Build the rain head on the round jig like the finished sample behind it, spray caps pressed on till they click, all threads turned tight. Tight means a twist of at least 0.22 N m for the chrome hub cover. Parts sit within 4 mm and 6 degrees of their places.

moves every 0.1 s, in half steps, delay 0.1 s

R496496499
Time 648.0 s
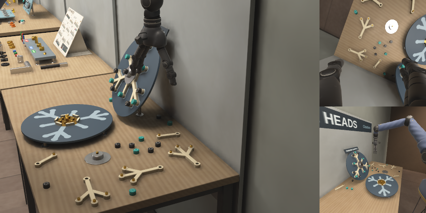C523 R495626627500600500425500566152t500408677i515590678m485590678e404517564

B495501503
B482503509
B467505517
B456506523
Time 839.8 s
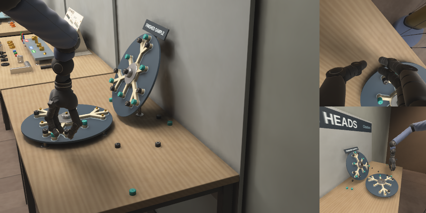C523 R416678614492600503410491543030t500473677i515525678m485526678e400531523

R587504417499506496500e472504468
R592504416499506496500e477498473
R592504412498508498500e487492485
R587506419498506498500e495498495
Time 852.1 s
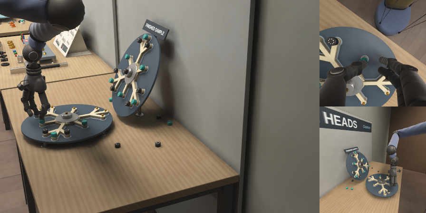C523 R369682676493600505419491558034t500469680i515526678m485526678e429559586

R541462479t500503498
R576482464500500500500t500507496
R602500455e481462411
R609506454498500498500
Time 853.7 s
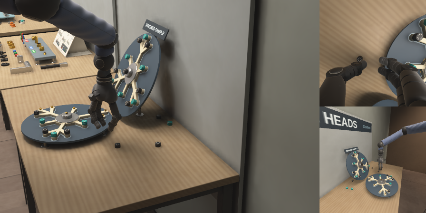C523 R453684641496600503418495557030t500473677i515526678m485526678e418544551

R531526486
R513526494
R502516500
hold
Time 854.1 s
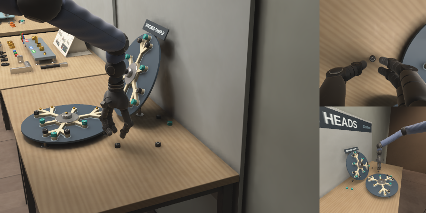C523 R458689639497600502418496557030t500473677i515526678m485526678e419546553

hold
hold
R496514497
R494532497
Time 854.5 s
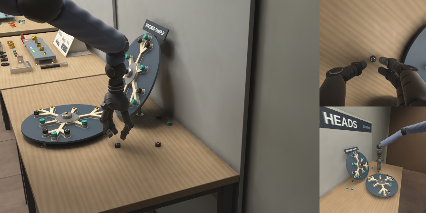C523 R458689639498600502418497557030t500473677i515526678m485526678e419546553

R494540497
R496538497
R496532499
R496522499
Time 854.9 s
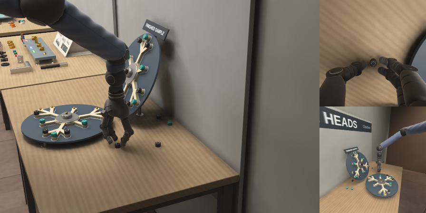C523 R458698638497600502418497558030t500473677i515526678m485526678e420549556

R496510499
hold
hold
Rt500502501i500496500m500496500
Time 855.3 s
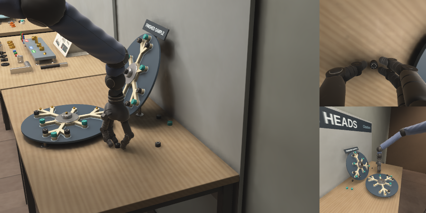C523 R458700638499600502418498558030t500473676i515526678m485526678e421550557

Rt500503501i500495500
Rt500503501i500495500m500496500
Rt500504501i500495500m500496500
Ri500495500m500496500
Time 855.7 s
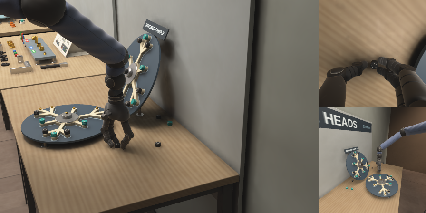C523 R458700638499600502418498558024t500475676i515521678m485522678e421550557

Rt500505500i500495500m500496500
Rt500505500i500495500m500495500
Rt500506500i500495500m500496500
Ri500495500m500495500
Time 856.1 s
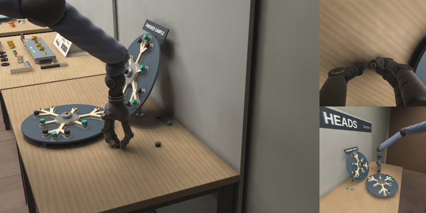C523 R458699638499600501418499558016t500477677i515515678m485516678e421550557

Rt500506499i500495500m500495500
Rt500502499i500494500m500495500
Rt500507497i500496498m500497498
Rt500519493i500489495m500489495
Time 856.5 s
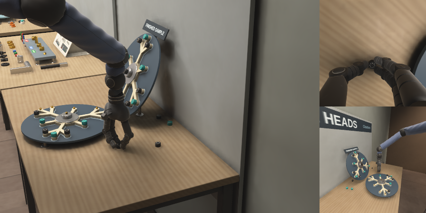C523 R458699638499600501418499558013t500477677i515511679m485513678e421550557

Rt500530487i500483491m500482491
Rt500531486i500481490m500480490
Rm500479490
Rt500528487i500481490
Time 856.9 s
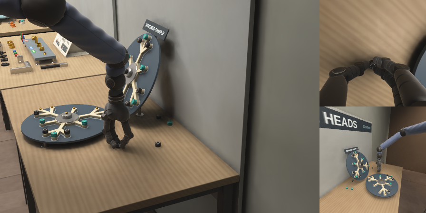C523 R458700638499600502418498558008t500480676i515509677m485513677e421550557

hold
R494504501
hold
R494500501
R494484501
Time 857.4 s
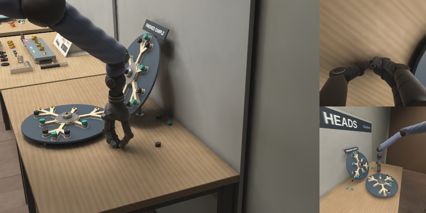C523 R458700638499600502418498558008t500480676i515509677m485513677e421550557

R491462502
R477436514
R456422528
R432432548
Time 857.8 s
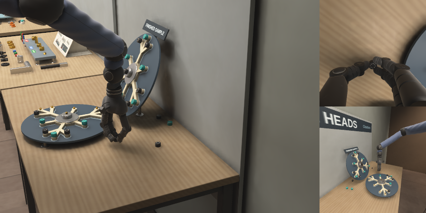C523 R452687642498600503418497558008t500481676i515510677m485513677e419546553

R415452559500500502500
R409464568e513500527
R409466568499500504500e516498534
R410462566
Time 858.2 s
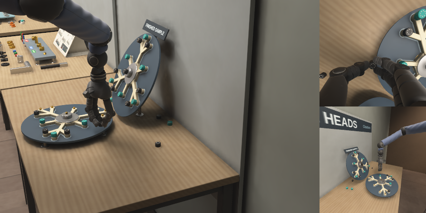C523 R436680655498600503418497557008t500481676i515510677m485513677e421546557

R406462565501500504500
R406462565
R408464566
R408464566
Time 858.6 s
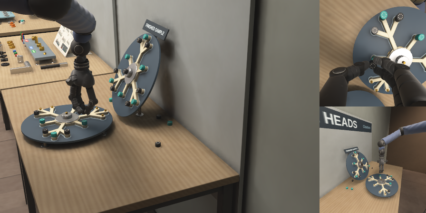C523 R415672670496600503418495558008t500481676i515510677m485513677e425548566

R411466562502498502500e517504558
R422476556
R438488545
R458506527
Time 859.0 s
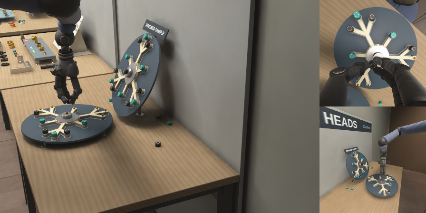C523 R400668682496600504418494557008t500481676i515510677m485513677e428549578

R477514512
R489512502
hold
hold
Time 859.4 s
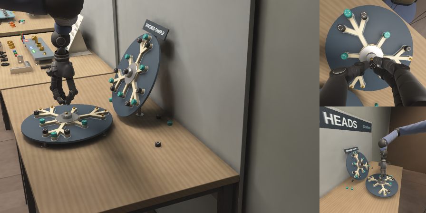C523 R398671682495600504418494557008t500481676i515510677m485513677e429551581

Rt500527487m500478489
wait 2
R500514500
R500528500
R500536500
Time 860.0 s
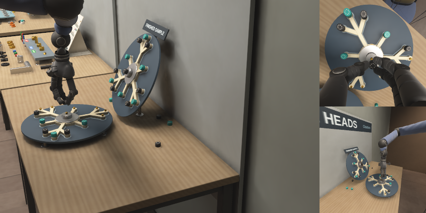C523 R399673683495600504418494557008t500481676i515510677m485513677e429552582

R498534500
R498530500
R498524500
R496520499
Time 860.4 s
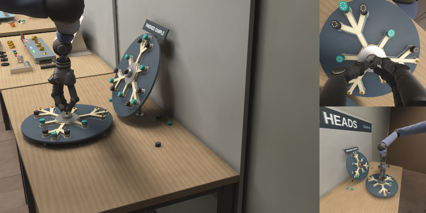C523 R399680683495600504418494557008t500481676i515510677m485513677e429555583

R496516499
R498508500
hold
hold
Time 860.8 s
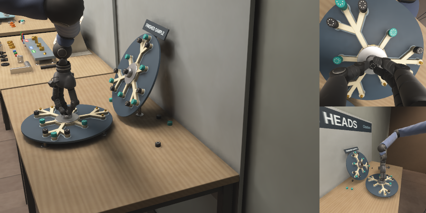C523 R399682683496600504418494557008t500481675i515510677m485513677e429556583

R498502500t500514495i500490496m500488495
R498500500t500499500i500499500m500499500
R496498499t500498500i500501500m500501500
Rt500498500i500502500m500502500
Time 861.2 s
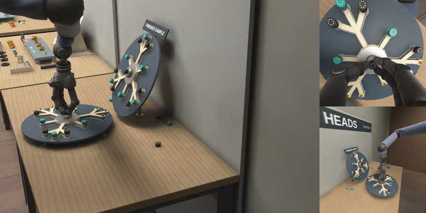C523 R399682683495600504418494557011t500479676i515511677m485514677e429556583

Rt500497500i500503500m500503500
R498498500t500493500i500512500m500510500
R498494500t500492500i500515500m500511500
R498488500t500496500i500513500
